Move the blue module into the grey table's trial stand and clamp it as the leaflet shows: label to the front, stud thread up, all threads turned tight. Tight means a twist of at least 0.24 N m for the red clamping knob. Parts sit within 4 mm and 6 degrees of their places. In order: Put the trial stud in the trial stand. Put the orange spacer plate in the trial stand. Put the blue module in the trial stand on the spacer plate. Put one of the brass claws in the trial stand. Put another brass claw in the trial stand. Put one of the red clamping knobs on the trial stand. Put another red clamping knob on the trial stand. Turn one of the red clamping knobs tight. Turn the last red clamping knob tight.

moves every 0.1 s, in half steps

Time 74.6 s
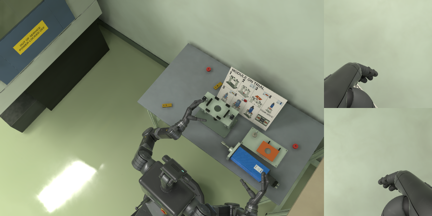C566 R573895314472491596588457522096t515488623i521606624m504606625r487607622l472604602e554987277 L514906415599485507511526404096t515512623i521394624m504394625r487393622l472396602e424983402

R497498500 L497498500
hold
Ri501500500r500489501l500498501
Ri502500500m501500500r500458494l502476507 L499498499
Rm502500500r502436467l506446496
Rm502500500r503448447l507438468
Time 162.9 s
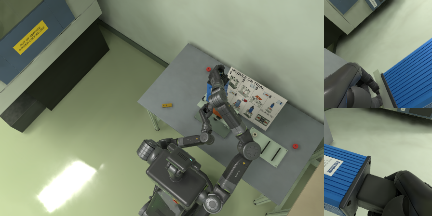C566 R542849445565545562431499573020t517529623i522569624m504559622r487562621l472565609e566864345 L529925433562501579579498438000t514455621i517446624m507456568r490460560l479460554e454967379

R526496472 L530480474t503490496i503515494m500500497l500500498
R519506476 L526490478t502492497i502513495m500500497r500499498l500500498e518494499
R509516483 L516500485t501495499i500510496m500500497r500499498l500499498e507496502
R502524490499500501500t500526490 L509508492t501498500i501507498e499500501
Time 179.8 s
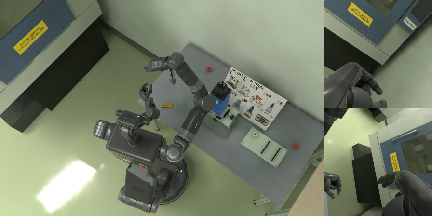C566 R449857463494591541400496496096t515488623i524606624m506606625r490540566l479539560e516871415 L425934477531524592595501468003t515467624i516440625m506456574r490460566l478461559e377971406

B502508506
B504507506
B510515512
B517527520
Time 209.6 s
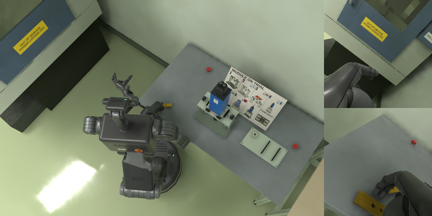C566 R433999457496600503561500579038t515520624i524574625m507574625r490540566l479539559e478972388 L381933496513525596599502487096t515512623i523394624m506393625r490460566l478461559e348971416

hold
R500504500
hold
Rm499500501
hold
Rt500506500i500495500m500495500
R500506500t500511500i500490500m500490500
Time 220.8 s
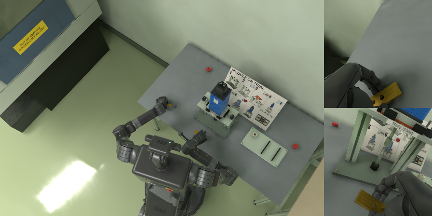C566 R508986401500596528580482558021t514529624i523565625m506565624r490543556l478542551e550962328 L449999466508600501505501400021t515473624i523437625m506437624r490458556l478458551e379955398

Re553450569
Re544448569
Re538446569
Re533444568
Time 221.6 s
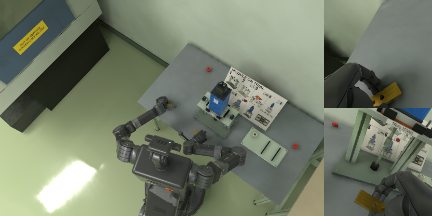C566 R508986401500596529580483558021t514529624i523565625m506565624r490543556l478542551e564941354 L449999466508600501505501400021t515473624i523437625m506437624r490458556l478458551e379955398

Re503448552
hold
hold
hold
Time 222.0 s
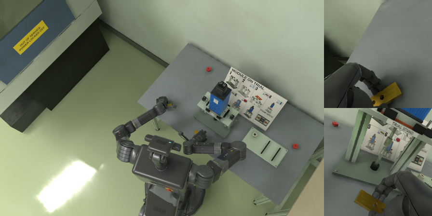C566 R508986401500596528580483558021t514529624i523565625m506565624r490543556l478542551e564935360 L449999466508600501505501400021t515473624i523437625m506437624r490458556l478458551e379955398

R509486497494500500500 L500494500
R521472496489502500500 L501484499
R541450494480502497500e533460496 L504466499500502500500
R554432490472504497500e541444494 L510446499501504499500
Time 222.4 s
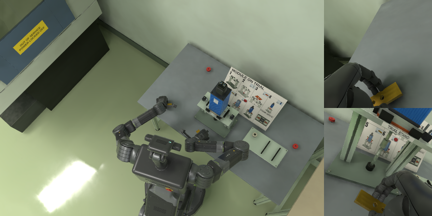C566 R513980400501598519580487559021t514529624i523565625m506565624r490543556l478542551e567931359 L450997466508600501504500400021t515473624i523437625m506437624r490458556l478458551e379954399

R565418487466504497500e548426492 L524428496500508500500
R570412486463504497500e545410492 L538418494500514500500
R572410486462504495500e547398491 L555412491500520500500
R572408486459504495500e541394488 L567408491500524500500
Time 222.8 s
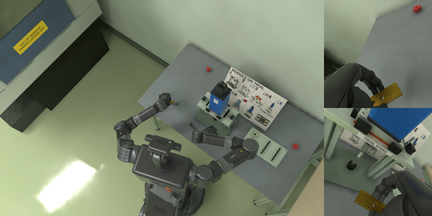C566 R527964396504600495582500558021t514529624i523565625m506565624r490543556l478542551e577915358 L458982465508600500494501400021t515473624i523437625m506437624r490458556l478458551e382951404

R574408487459506495500e537396481 L572406488500526500500
R574410487462504495500e529398475 L572408488497526500500
R569410491469502497500e530392465 L571406490497526500500
R564410497479498501500e528390454 L571406490499526499500
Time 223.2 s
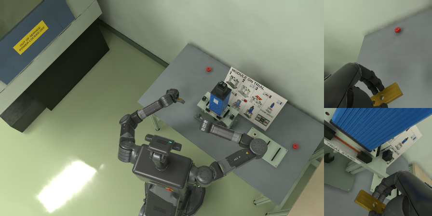C566 R541947394505596472583511555021t514529624i523565625m506565624r490543556l478542551e583895353 L472964463508600498477499403021t515473624i523437625m506437624r490458556l478458551e392946413

R556412507496492507500e524398435 L569408488500524500500e559458543
R551410515511486511500e523412417 L569406488500524500500
R545414523522482515500e523448411 L572402488500526500500
R543426530525480515500e521482415 L571408487499526499500
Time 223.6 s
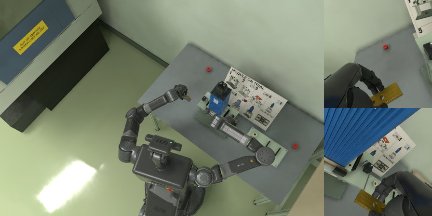C566 R550931397500598479576514563021t514529624i523565625m506565624r490543556l478542551e588879338 L486947460507600496461499408021t515473624i523437625m506437624r490458556l478458551e404937421

R542450546527480513500 L571408490499526499500
R539478560527480510500 L571414490499524499500e562436529
R531508570524480507500 L577432487500524500500e550424529
R529524573521482505500 L580454481500522500500e543426525
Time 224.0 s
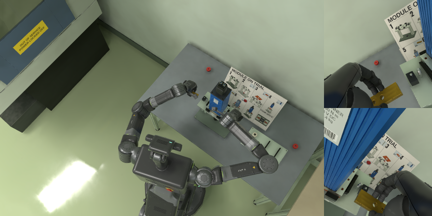C566 R558929409495600495566507575021t514529624i523565625m506565624r490543556l478542551e590881329 L501932458506600494446498416021t515473624i523437625m506437624r490458556l478458551e416925426

R520530561516484502500 L582486479500520500500e549450511
R512522541511490500500 L581504477501518499500
R504510521 L567514480501514499500
L546510484
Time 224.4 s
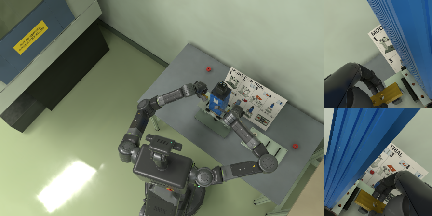C566 R561933417495600500561503579021t514529624i523565625m506565624r490543556l478542551e590883330 L516933454505600494437498422021t515473624i523437625m506437624r490458556l478458551e426918427

R497498500503500500500t503520493i499491498 L520504492500504497500
hold
hold
R496496499 L497498500500500500500t503479493i499512496m500508497
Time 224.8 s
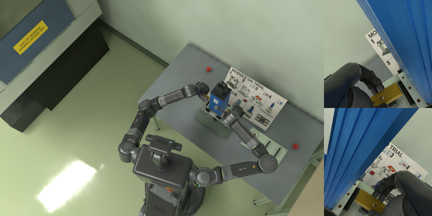C566 R561933417495600501561502579021t516529624i523565625m506565624r490543556l478542551e590884329 L517934454506600494436499423021t515473624i523437625m506437624r490458556l478458551e428918426

L499498499
hold
hold
Rt500519494i499489497
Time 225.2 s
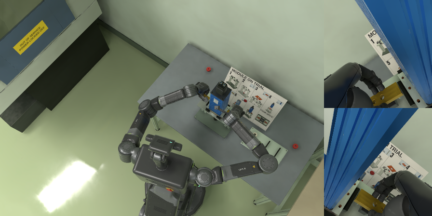C566 R561933417494600501561502579021t516529624i523565625m506565624r490543556l478542551e590884329 L518934454506600494436499423021t515473624i524437625m507437625r490458556l478458551e428918426

R494496497 L494494497
R494494497 L493494496
hold
hold
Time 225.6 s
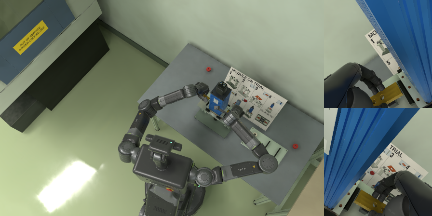C566 R560933417494600501561502579021t514529624i523565625m506565624r490543556l478542551e590884329 L517933453506600494436499423021t515473624i524437625m507437625r490458556l478458551e427918426

hold
R493498507 L506496494500498500500
R488502514500500503500 L516498490
R485506522501502504500 L523500486499496499500
R487512524 L523506486
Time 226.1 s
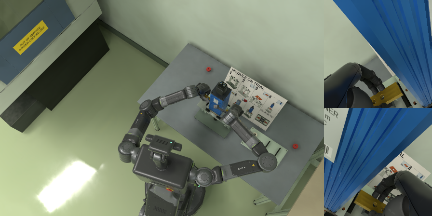C566 R559933420493600501562503579021t514529624i523565625m506565624r490543556l478542551e590884332 L520934452506600493437498422021t515473624i524437625m507437625r490458556l478458551e430918425

R488516517 L517512489
R493518507 L507518493
R496516499 L497516497
R496510499 L497512497
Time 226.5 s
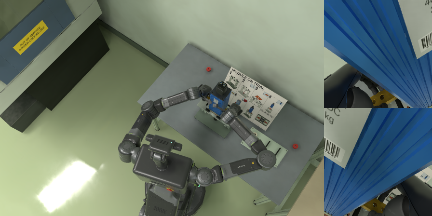C566 R558937422492600502562503578021t514529624i523565625m506565624r490543556l478542551e589885335 L523937451506600493438498422021t515473624i524437625m507437625r490458556l478458551e432920424

R497504497
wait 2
L496496499
hold
R497500500 L496500499
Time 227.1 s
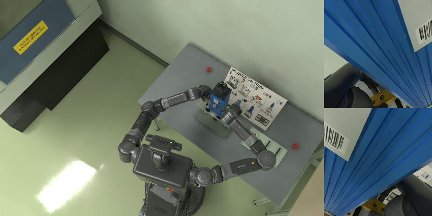C566 R558938422493600502562503578021t514529624i523565625m506565624r490543556l478542551e589885335 L522938451506600493438498422021t515473624i524437625m507437625r490458556l478458551e431920424

R497508500 L497508500
R497514500t503520494i499491497 L497514500
R497516497 L496516499
R497510497 L497512497
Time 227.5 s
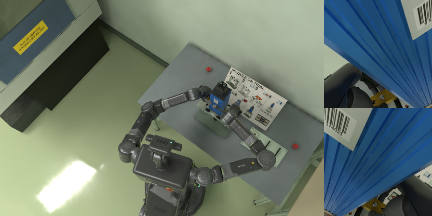C566 R558941422492600502562503578021t515529624i523565625m506564624r490543556l478542551e589886335 L522941451506600493438498422021t515473624i524437625m507437625r490458556l478458551e431922424

R497504497
hold
Lt504479494
hold
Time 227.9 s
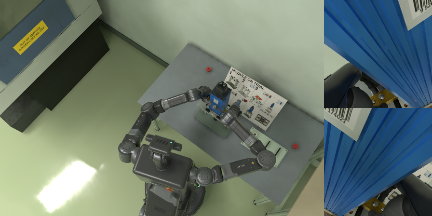C566 R558942422493600502562503578021t515529624i523565625m506564624r490543556l478542551e589887335 L522942451506600493438498422021t515473624i524437625m507437625r490458556l478458551e431922424

hold
hold
Rt500510497i500495498m500495498 Lt501489497i499506498m499504498
Rt500501500i500500501m500499500 Lt499500500i500501500m500501500
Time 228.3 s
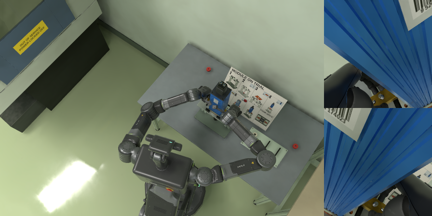C566 R558942422493600502562503578021t515528624i523565625m506565624r490543556l478542551e589887335 L522942451506600493438498422021t516473624i524437625m507437624r490458556l478458551e431922424

Rt500499500i500501500m500501500 Lt500501500i500499500m500499500
Rt500499500i500502500m500502500 L496500499t500501500i500498500m500498500
Rt500499500i500502500m500502500 Lt501501500i500498500m500498500
Rt500498500i500503500m500503500 Lt500502500i500497500m500497500
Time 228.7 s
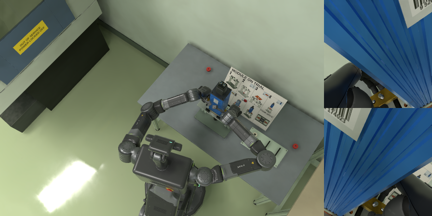C566 R558942422493600502562503578026t515526624i523567625m506567624r490543556l478542551e589887335 L522942451506600493438498422026t516475624i524435626m507434625r490458556l478458551e431922424

R497498500t500492500i500506500m500507501r500498504l500500502 Lt500507500i500491500m500492500r500500503l500502503
Rt500493500i500506500r500499503l500499503 Lt500506500r500501504l500501503
Rt500495500r500498507l501498506 Lt500504500r500503504l501502506
Rm500502500r500500504 L499496499t500501500m500497501r500501505l500501503
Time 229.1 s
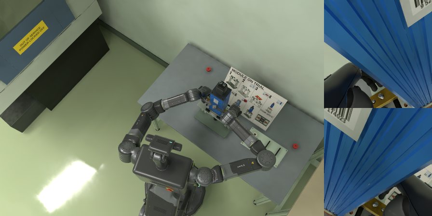C566 R558942422492600502562503578039t515520624i523573625m506573625r490541561l478540555e589887335 L522942451506600493438498422039t515481624i524426626m507427625r490460560l479460555e431922423

Rr500500504l500500503
Rr500500502l500500502 Lr500500504l500500502
Rr500500502l500500502 Lr500500502
Rl501499502 Lr500500502
Rr500499501 Lr500500502l500500502
Rr500499501
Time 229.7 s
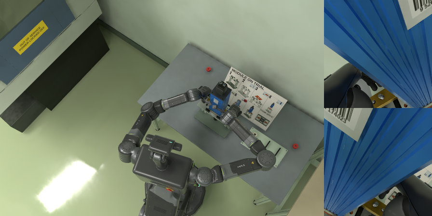C566 R558942422492600502562503578039t515519624i523574625m506574625r490541565l479539559e589887335 L522942451506600493438498422040t515481624i524426626m507426626r490460566l478460558e431922423

R497494497r500499501 L497494500
R499486496 L497488500
R501472496 L494476500l501501501
R503458494 L493464501
